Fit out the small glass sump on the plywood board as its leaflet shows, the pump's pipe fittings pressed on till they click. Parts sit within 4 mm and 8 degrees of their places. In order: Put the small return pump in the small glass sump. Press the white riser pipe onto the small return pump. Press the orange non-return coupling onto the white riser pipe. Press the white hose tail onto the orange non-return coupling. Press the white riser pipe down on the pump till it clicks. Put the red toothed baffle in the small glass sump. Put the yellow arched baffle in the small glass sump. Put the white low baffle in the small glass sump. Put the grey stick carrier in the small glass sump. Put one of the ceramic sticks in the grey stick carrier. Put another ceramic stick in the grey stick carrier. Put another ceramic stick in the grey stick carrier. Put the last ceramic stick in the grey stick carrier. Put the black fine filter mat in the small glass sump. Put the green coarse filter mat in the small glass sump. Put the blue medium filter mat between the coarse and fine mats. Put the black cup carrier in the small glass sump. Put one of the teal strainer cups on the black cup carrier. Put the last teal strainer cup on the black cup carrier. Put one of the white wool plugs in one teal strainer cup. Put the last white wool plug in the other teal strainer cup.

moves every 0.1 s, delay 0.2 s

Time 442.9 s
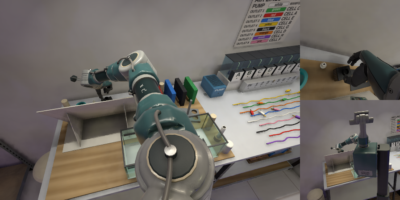C545 R433653416499600500519500598043t515518624i524576625m506575625r490540566l478539559e492568350 E426544

R506515499
R503514498
R501511498500500500500
R501507498
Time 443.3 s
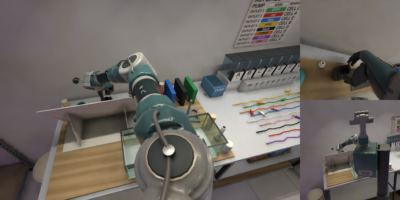C545 R434658417500600500520500598043t515518624i524576625m506575625r490540566l478539559e491570350 E426544

hold
hold
hold
Rt500505500i500496500m500495500
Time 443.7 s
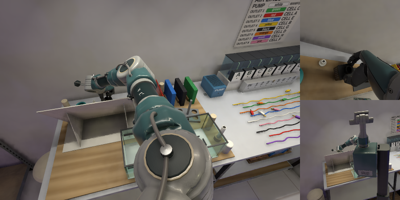C545 R434661416500600500520500598043t515518624i524576625m506575625r490540566l478539559e490572349 E426544

hold
Ri500496500m500495500
Rt500503500i500496500m500495500
Rt500503500i500496500m500495500
Rt500503500i500496500m500495500
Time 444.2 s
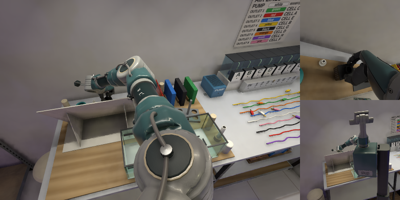C545 R434661416500600500520500598033t515523624i524571625m506570625r490540566l478539559e490572349 E426544

Rt500503500i500496500m500495500
Rt500503500i500496500m500495500
Rt500501500i500496500m500501500
Rt500499500i500496500m500501499
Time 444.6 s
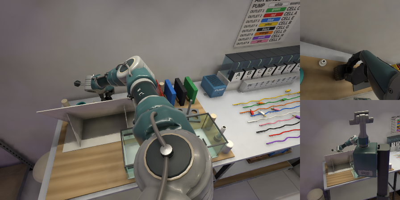C545 R434661416500600500520500598025t515526624i524566625m506565626r490540566l478539559e490572349 E426544

Rt500504499i500499499m500496498
Rt501514497i499495498m500491497r500501498l501500498
Ri499494498r500500497
Rt501515496i499493498m500492497r500500497l501501497
Rt501516496i499492498m500491497r500500497
Rr500500497l500500498
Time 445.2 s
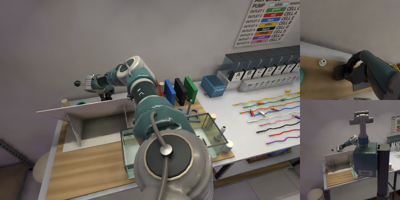C545 R434661416500600500520500598022t516527624i524564625m506564625r490540563l479539558e490572349 E426544

Rr500500497l500500498
Rr500500497l500500498
hold
R500495499r500501498l500501498
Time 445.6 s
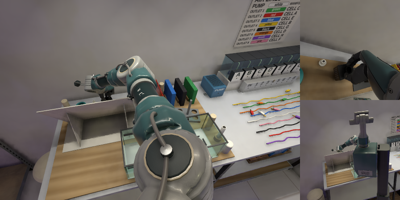C545 R434661416500600500520500598021t516528624i524564625m507564625r491540560l479540555e490572349 E426544

R500489498500499500500
R499480497500497500500t501517495r499501498l500501498
R498472495500492500500t501519494i498491498m499489496
R493467491500488500500t501522493i498490497m499488495r499501499l500501499
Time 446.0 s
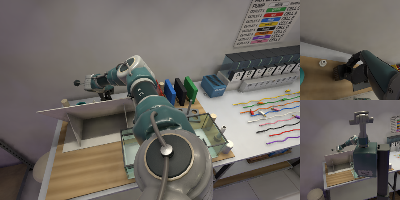C545 R434659416500600500519500598021t516527624i524563625m507564625r491541558l479541552e493570350 E426544

R487467486500484500500r500502499e513483504
R481470482500482500500t502523492
R480475481500481500500
R480479481500481500500
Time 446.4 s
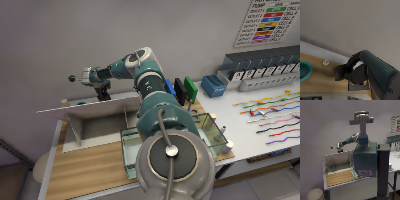C545 R429646412500600500500500600021t515528624i524563625m506563625r490542556l478542551e499563352 E426544

R480481481500481500500
R480482481500481500500
R480482481499481501500
R480482481499481501500
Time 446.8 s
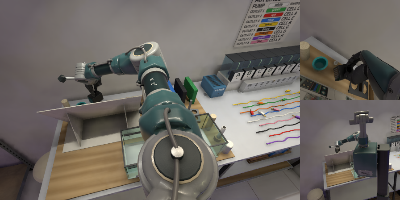C545 R422639406500600500476500597021t515528624i524564625m506563625r490543556l478542551e501561352 E426544

R480482482500481500500
R480482481500481500500
R479482481500481500500
R479481480500481500500
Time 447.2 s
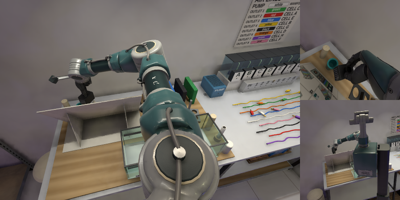C545 R412632398501600500447501585021t515528624i524564625m506563625r490543556l478542551e502559353 E426544

R477480478500481501500
R477480479500483501500e489494499
R480482481500486500500
R484485484500490500500
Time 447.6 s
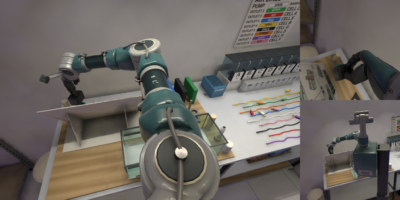C545 R402624390500600500426500567021t515528624i524564625m506563625r490543556l478542551e499558352 E426544

R487488487500493500500
R493492491500495500500
R497495495
hold
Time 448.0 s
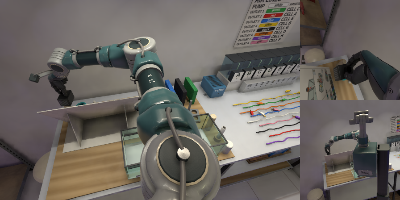C545 R395620384501600500417501556021t516528624i524564625m506563625r490543556l478542551e495557352 E426544

hold
hold
Rt501522493m500487494 B500500498
B498499492
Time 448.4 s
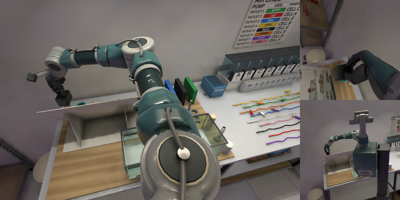C545 R395619384501600500416501555021t516528624i524564625m506563625r490543556l478542551e495557352 E426544

B496497482
B494496472
B493494463
B491493455
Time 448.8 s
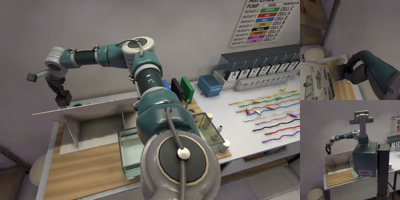C545 R395619384501600500416501555021t515528624i524563625m507563625r490543556l478542551e496557352 E426544

R501498498 B489492447
B488492440
B486491434
B485490428
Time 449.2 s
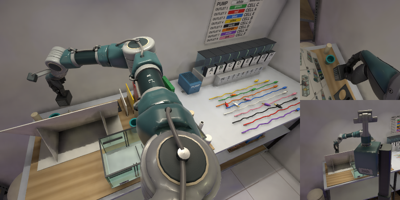C545 R395619384501600500416501555021t515528624i524563625m507563625r490543556l478542551e496557352 E426544

B484489424
B484489420
B483489418
B483489416
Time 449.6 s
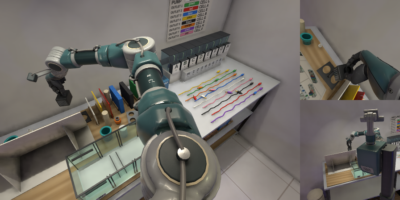C545 R395619384501600500416501555021t515528624i524563625m507563625r490543556l478542551e496557352 E426544

B482488416
B483488417
B483489419
B484490421
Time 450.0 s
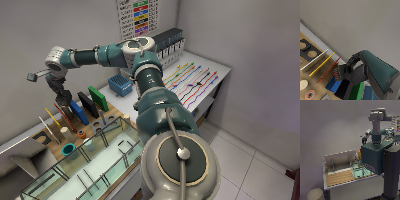C545 R395619384501600500416501555021t515528624i524563625m507563625r490543556l478542551e496557352 E426544

B484490425
B486490431
B487491437
B489492444
